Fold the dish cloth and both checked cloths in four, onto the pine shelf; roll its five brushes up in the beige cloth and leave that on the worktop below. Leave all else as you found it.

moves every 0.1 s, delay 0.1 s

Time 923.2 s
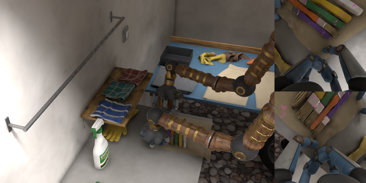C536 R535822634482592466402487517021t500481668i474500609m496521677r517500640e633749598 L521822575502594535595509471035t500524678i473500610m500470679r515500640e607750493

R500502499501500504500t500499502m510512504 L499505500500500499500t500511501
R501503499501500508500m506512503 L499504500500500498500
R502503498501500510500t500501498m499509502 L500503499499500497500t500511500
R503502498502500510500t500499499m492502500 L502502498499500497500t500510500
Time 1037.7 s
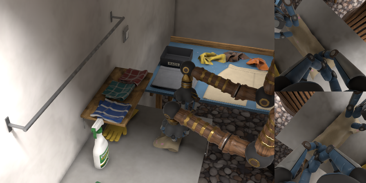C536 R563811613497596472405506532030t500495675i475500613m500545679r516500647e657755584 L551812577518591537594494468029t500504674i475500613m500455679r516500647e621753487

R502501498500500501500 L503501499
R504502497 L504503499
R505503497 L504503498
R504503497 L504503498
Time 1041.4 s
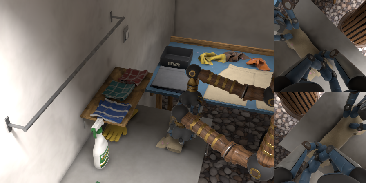C536 R570815609496596472405505532030t500495675i475500613m501544678r516500647e667755585 L560815575518591537595495468028t500504674i475500613m501457679r516500647e619755473

R503500498 L503501498
R502500498 L503501499
hold
hold
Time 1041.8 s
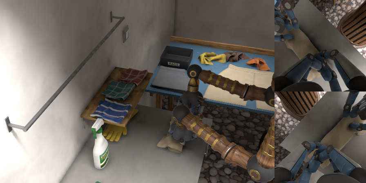C536 R571815609496596472405505532030t500495675i475500613m500544678r516500647e669755585 L561816574518591537594495468028t500504674i475500613m501456679r516500647e619755471

L501500499
hold
hold
hold
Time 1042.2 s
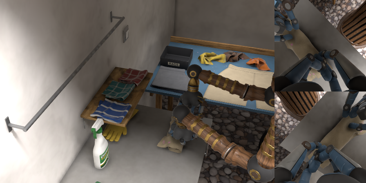C536 R571815609496596472405505532029t500495675i475500613m500544678r516500647e669755585 L561816574518591537594495468028t500504674i475500613m500456679r516500647e619755471

hold
hold
hold
hold
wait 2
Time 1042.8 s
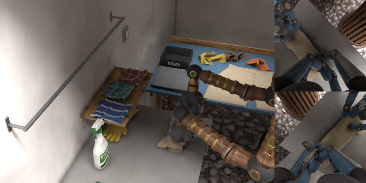C536 R571815609496596472405505532029t500495675i475500613m500544678r516500647e669755585 L561816574518591537594495468028t500504674i475500613m500456679r516500647e619755471

hold
hold
hold
hold
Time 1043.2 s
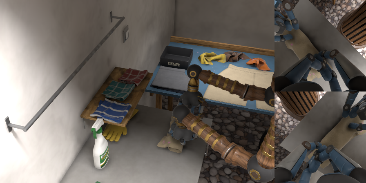C536 R571815609496596472405505532029t500495675i475500613m500544678r516500647e669755585 L561816574518591537594495468028t500504674i475500613m500456679r516500647e619755471

hold
hold
hold
hold
hold
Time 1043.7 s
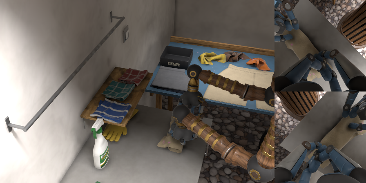C536 R571815609496596472405505532029t500495675i475500613m500544678r516500647e669755585 L561816574518591537594495468028t500504674i475500613m500456679r516500647e619755471

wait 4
R501499499 L501499499
R501496499 L501496499
R500492499 L500492499
R499490499 L499490499
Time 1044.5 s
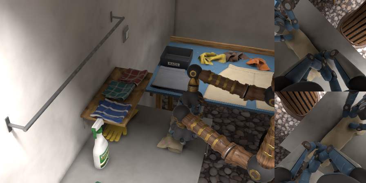C536 R571814609496596472405505532030t500495675i475500613m500544678r516500647e669755585 L561815574518591537594494468028t500504674i475500613m500456679r516500647e619755471

R499491500500500499500 L499490500
R497492501 L497491501501500501500
R494492502 L494492502
R492493502 L492493504500500500500
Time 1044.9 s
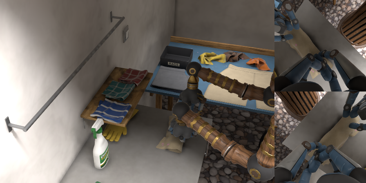C536 R570810609496596472406506532030t500495675i475500613m500544679r516500647e666755585 L560811575517591537595495468028t500504674i475500613m500456679r516500647e619755473

R491494504 L490494506
R489496505 L488496507
R490497505 L489496507
R491497504 L490497506
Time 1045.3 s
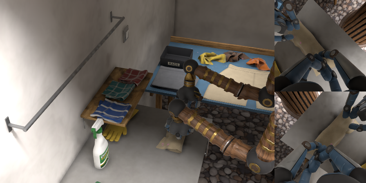C536 R566808611497596472406506532030t500495675i475500613m500544679r516500647e660755584 L556809578518591538594495468028t500504674i475500613m500456679r516500647e620754482

R493498503 L491498505
R495499501 L495499502
hold
hold
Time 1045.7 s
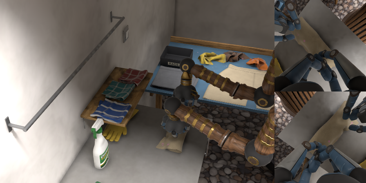C536 R562808613497596472406506532030t500495675i475500613m500545679r516500647e655755583 L552808580518591537594495468028t500504674i475500613m500456679r516500647e620753489

hold
Rt500489503m500509500r497500506
hold
Rt500489503m500509501r497500506
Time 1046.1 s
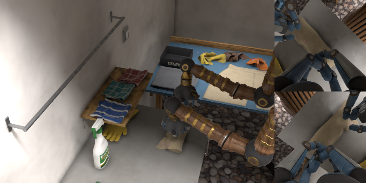C536 R562808613497596472406506532030t500495675i475500613m500545679r516500647e655755583 L552808580518591537594495468028t500504674i475500613m500456679r516500647e621753489

Rt500489502m500510500r498500505
R501499499t500488503m500510500r498500504
Rt500487503r498500504
Rt500485503r498500504
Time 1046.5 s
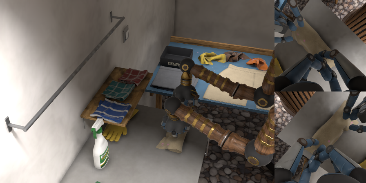C536 R562808613497596472406506532061t500478679i475500613m500558679r512500656e655755583 L552808580517591537595495468028t500504674i475500613m500456679r516500647e621753489

Rt500484503r498500504
Rt500483503r498500504
Rt500482502r498500504
Rt500483501r498500504
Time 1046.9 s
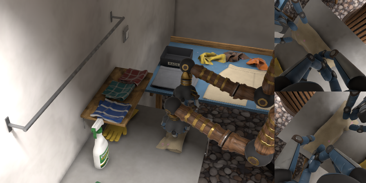C536 R562808613497596472406506532084t500458684i475500613m500562679r509500661e655755583 L552808580517591537595495468028t500504674i475500613m500456679r516500647e621753489

Rt500482501
Rt500481500 Lt500511503m500492500r497500506
Rt500481499 Lm500491500
Rt500482498 Lt500511503m500491500r497500506
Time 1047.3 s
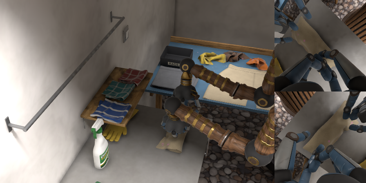C536 R562808613497596472406506532103t500439685i475500613m500562679r507500665e655755583 L552808580517591537595495468029t500504674i475500613m500456679r516500647e621753489

Rt500483497 Lt500513504m500491500r498500505
Rt500483496 Lt500515504m500490500r498500504
Rt500483496 Lt500516505r498500504
Lt500516504r498500504
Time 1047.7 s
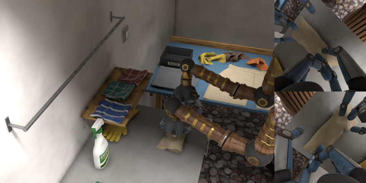C536 R562808613497596472406506532129t500414682i475500613m500562679r506500665e655755583 L552808580517591537595495468060t500523679i474500613m500443679r512500657e621753489

Lt500517504r498500504
Lt500516502m500499500r498500504
Lt500516502r498500504
Lt500516501r498500503
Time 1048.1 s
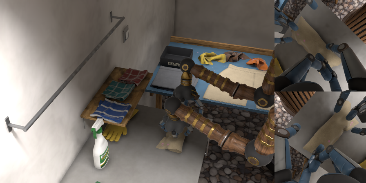C536 R562808613497596472406506532140t500403679i475500613m500562679r506500665e655755583 L552808580517591537595495468086t500543684i474500613m500438679r509500662e621753489

Lt500518501
Lt500518500
Lt500517499
Lt500517498
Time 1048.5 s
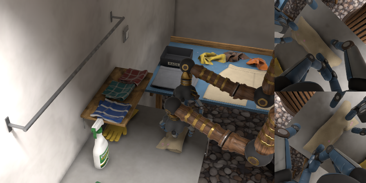C536 R562808613497596472406506532140t500403679i475500613m500562679r506500665e655755583 L552808580517591537595495468107t500564685i474500613m500438679r506500665e621753489

Lt500516497
Lt500516497
Lt500516496
Lt500513496
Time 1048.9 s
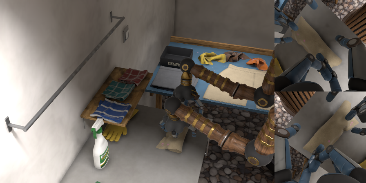C536 R562808613497596472406506532140t500403679i475500613m500562679r506500665e655755583 L552808580517591537595495468125t500582683i474500613m500438679r506500665e621753489

hold
R499500499 L499501498t500503499
R497502500500500499500 L496503496499500500500
R496504500499500498500 L494505495
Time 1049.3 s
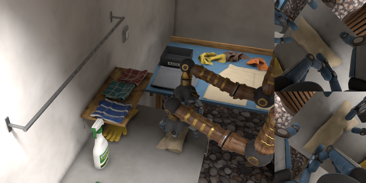C536 R562808613497596472406506532140t500403679i475500613m500562679r506500665e655755583 L551808580517591537595495468140t500597679i474500613m500438679r506500665e620753489

R495505500 L493506496499500500500
R495505500500500498500 L493507496
R496507500500500498500 L494507496499500500500
R496507500499500498500 L496509496498500500500
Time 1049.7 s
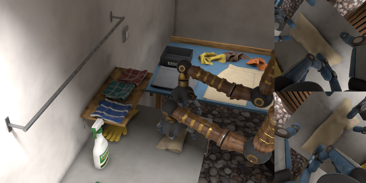C536 R560810614500596471406509532140t500403679i475500613m500562679r506500665e650755583 L548811579518592536594494468140t500597679i474500613m500438679r506500665e620752492

R497508500499500498500 L497509496498500500500
R498509500 L497509497
R499508499 L498509498e500497508
R500507499 L499507498e501498506
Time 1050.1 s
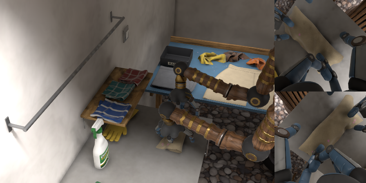C536 R558815615502595469406512532140t500403679i475500613m500562679r506500665e646754583 L546816578518592534594493468140t500597679i474500613m500438679r506500665e619751494

R500506499 L501505499
L501503498
hold
hold
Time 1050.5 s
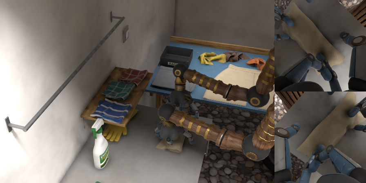C536 R558817615502595469406512532140t500403679i475500613m500562679r506500665e646754583 L546818577518592534594493468140t500597679i474500613m500438679r506500665e619751495

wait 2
R501500499 L501500499
hold
R501500498 L501500499
R501500498 L501500499
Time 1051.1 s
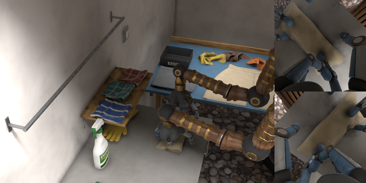C536 R558817615502595470406512532140t500403679i475500613m500562679r506500665e647754583 L546819577518592534594493468140t500597679i474500613m500438679r506500665e619751495

R501500498 L501501499
R501500498
R501501498 L501500500
hold
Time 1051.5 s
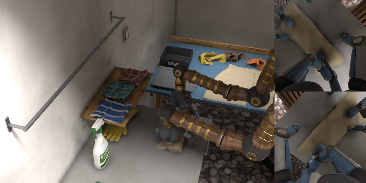C536 R558818614502595470406512532140t500403679i475500613m500562679r506500665e647754583 L546819577518592534594493468140t500597679i474500613m500438679r506500665e619751495

hold
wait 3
R500500499 L501500499
L501501499
R501500499
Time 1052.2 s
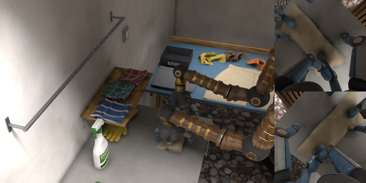C536 R558818614502595470406512532140t500403679i475500613m500562679r506500665e647754583 L546819578518592534594493468140t500597679i474500613m500438679r506500665e619751495

R501500498 L501500499
R501500498 L501500499
L501500499
L501500499
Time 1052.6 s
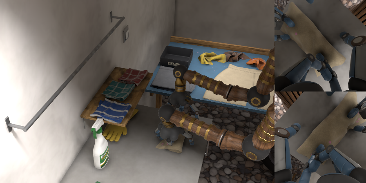C536 R558819614502595470406512532140t500403679i475500613m500562679r507500665e647754583 L546820578518592534594493468140t500597679i474500613m500438679r506500665e619751495

hold
R500500499
hold
hold
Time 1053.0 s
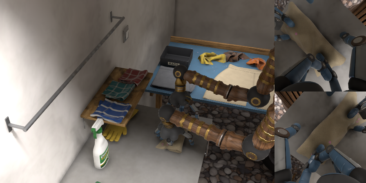C536 R558819614502595470406512532140t500403679i475500613m500562679r507500665e647754583 L546820578518592534594493468140t500597679i474500613m500438679r506500665e619751495

hold
R502500498 L502500499
L503500498
R503499498 L504500498
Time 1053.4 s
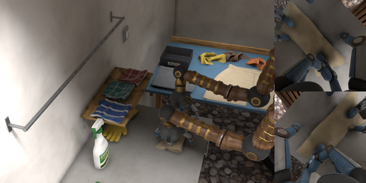C536 R558819614502595470406512532140t500403679i475500613m500562679r507500665e647754583 L546820578518592534594493468140t500597679i474500613m500438679r506500664e619751495

R503499498 L504500498
R503500498 L504500498
R503500498 L504500498
R503500498 L504500498
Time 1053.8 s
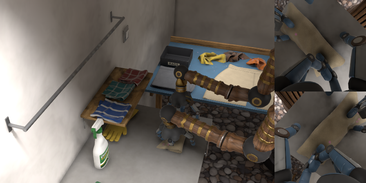C536 R559819614502595470406512532140t500403679i475500613m500562679r507500664e648754583 L548820577518592534594493468140t500597679i474500613m500438679r507500664e620752493

R503500498 L505500497
R504500498 L506500497
R504500497 L506500498
R504500497 L505500498
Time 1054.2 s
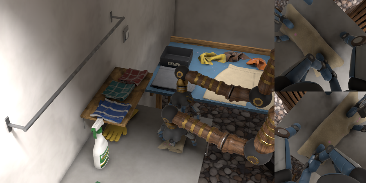C536 R560819613502595470406512532140t500403679i475500613m500562679r508500664e650754583 L549821577518592534594493468140t500597679i474500613m500438679r507500664e620752490

R504500498 L505500497
R504500498501500500500 L506500497
R504500498 L506500497
R504500498 L506500498
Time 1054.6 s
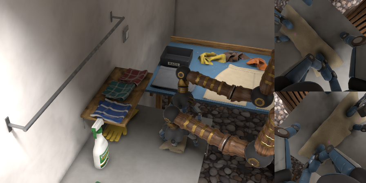C536 R562819613502596470406512532140t500403679i475500613m500562679r508500664e652755583 L552821576518593533594493468140t500597679i474500613m500438679r508499663e620753487

R504500498 L506500498
R504500497 L506500498
R504500497 L506501497
R503500498 L506501497
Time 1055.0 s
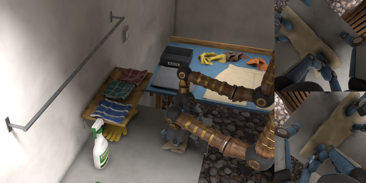C536 R563819612502596471406512532140t500403679i475500613m500562679r508500664e653755583 L554821576518593534594493468140t500597679i474500613m500438679r508499663e620754484

R503500498 L506500498
R503500498 L505500498500500499500
R503499498 L505501498
R503499498 L504501498
